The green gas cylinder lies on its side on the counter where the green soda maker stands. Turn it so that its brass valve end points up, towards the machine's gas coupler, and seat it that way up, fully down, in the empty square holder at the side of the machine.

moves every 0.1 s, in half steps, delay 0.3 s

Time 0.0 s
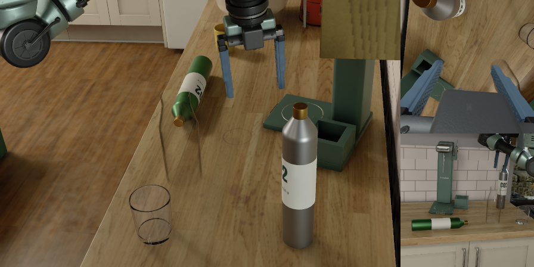C533 R514638490506600508401507490080e468586546

hold
R496502514502500500500
R488504538506502500500
R479508566510504498500
R471512590514506498500e457494557
R465514604516508500500e447492563
R465516606516508500500e443498561
R465520604516506500500e441502557
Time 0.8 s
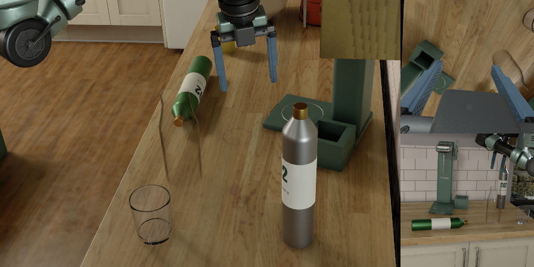C533 R511639500507599513401508493080e465586552

R465522604516506500500e439504553
R465526604518506500500e437506551
R465528602518506500500e435508545
R465528602516506500500e433508539
R465530600516506500500e432510537
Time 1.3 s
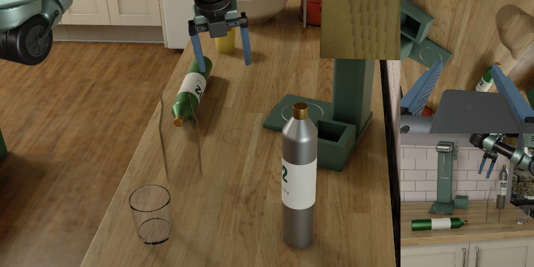C533 R501645530509596527400509501080e448586569

R465536600518506500500e434512531
R467538598518506502500e434512527
R469540598516504502500e438514521
R469544596516504500500e438516519
R471550594516506500500e444518515
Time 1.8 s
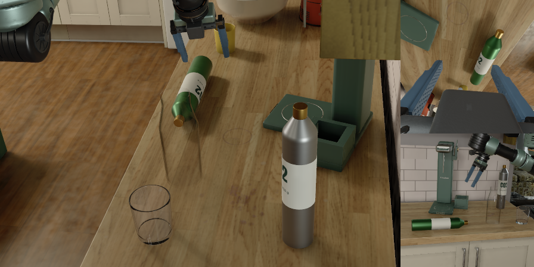C533 R491654558511590542401508508080e429589580

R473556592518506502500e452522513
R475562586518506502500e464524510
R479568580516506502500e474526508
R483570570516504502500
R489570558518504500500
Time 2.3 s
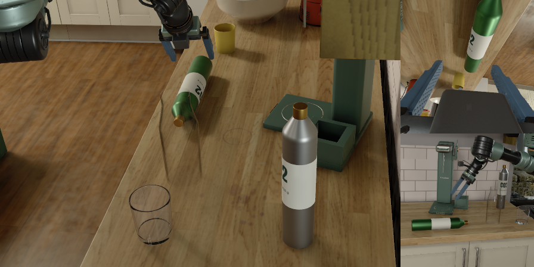C533 R482668584512583555401505515080e413594585

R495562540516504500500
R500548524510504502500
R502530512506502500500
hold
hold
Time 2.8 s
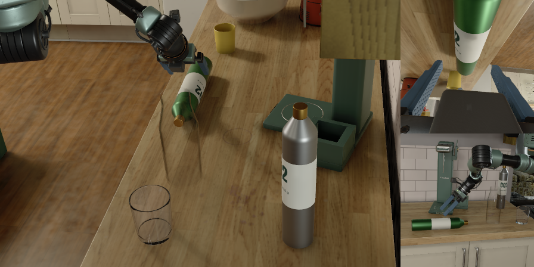C533 R479686600513574566402500519080e410603587

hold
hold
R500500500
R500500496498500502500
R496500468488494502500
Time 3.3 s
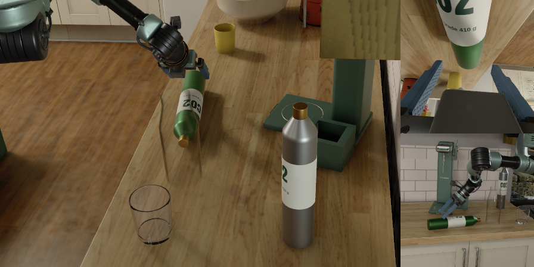C533 R479689601514573567402500520080e411606587

R497500432476486504500
R495506406470484506500
R495514400472486504500
R497524436484490502500
R500532484494496502500
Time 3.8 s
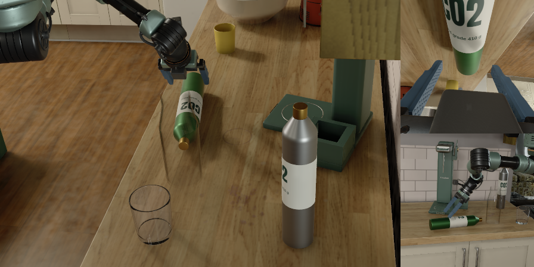C533 R478689591508581558401500513080e413606587

R502546510
R502558516
R500550514e502520500
R500534508500500498460
R500518504500500500460
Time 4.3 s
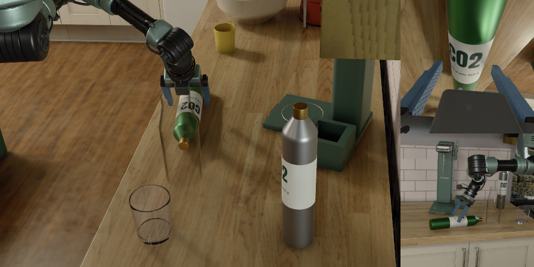C533 R478699581504587550400500508080e417613587

R500508502500500500460
R500502502500500500490
R500504502500500500490
R500504502500500500490
hold
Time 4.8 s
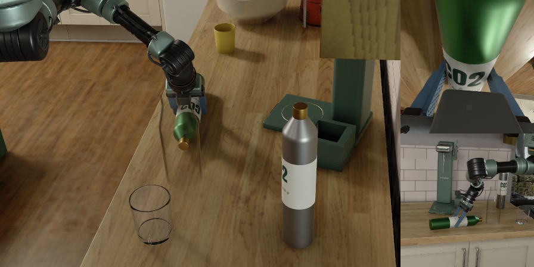C533 R478705583504587550400500508059e418617587

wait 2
R500488502
R500470502
R502442502
R500424500
R500420496
R500436498
R500466500
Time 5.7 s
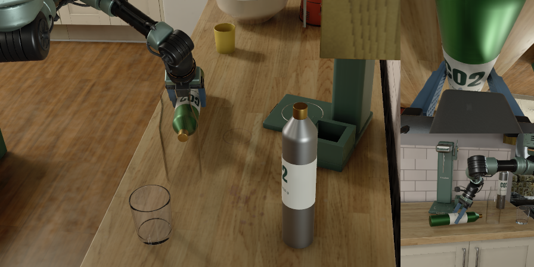C533 R478698583504587549400500507059e416614587

hold
hold
R508480492496496496500
R516466486488490490500
R526454480482484486500
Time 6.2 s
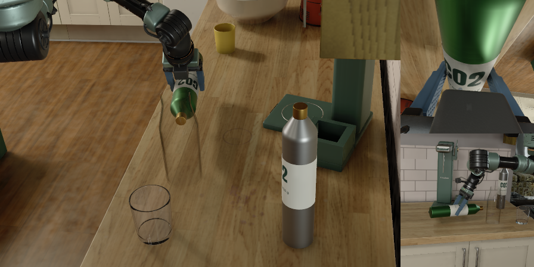C533 R478688583504587549400500508059e414607587

R534446472478482484500e494494500
R542444469478480482500e500494500
R544448467478480480500e502498500
R546450465476482480500e510502498
R548454465476482480500e512502498
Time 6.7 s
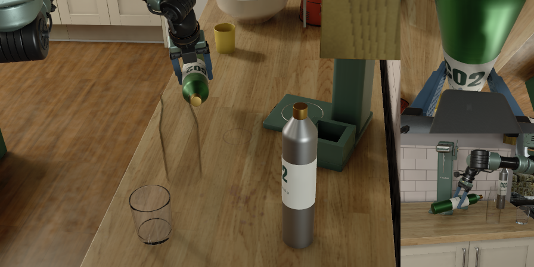C533 R485678578508593535401511493059e412607587

R552456463476480480500e518508498
R553458461476480482500e520508498
R553462461476480482500e520510498
R555464461476480480500e518512498
R555466461478482480500e522512496
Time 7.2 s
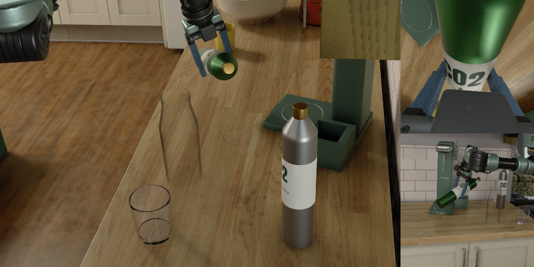C533 R499667568521597515408525470059e415608587

R555470461476482480500e522518496
R557470461476480480500e522518496
R559472461476480480500e524518494
R557476459476480482500e522522494
R557474461476480480500e524522492
